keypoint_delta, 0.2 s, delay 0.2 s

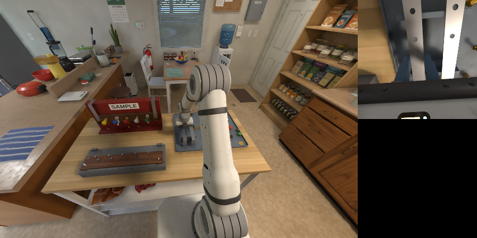R 36 651 569, 0 100 1, 100 0 10, 24. Base. Camera 731, 0 68 73, 100 0 0

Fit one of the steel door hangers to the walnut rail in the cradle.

R500447499524500503476500499 B500500500
